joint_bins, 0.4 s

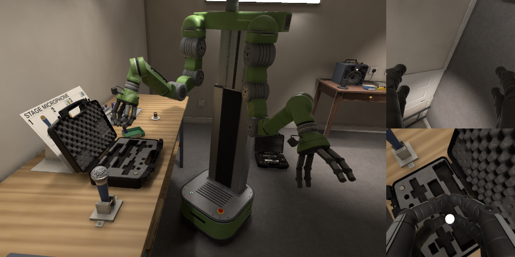R joints -7 -2 63 68 42 -123 133, 622 -132 197, 49 5 -87, 11 -99 1, 0, tips 18 -8 146, 18 5 146, -18 12 146, -18 -15 146. L joints 52 7 12 117 145 109 155, 408 612 174, 45 56 -70, -28 -65 -71, 126, tips 18 74 147, 18 -74 147, -18 -74 147, -18 74 147. Torso joints 645. Base. Camera 1061 648 590, -69 -58 -44, -66 75 3

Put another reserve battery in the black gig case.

98 174 90 91 112 159 109 0 128 128 128 128 128 128 128 128 128 128 128 128 128 126 132 126 128 129 128 255 128 128 128 128 128 128 128 128 128 128 128 128 127 128 128 128
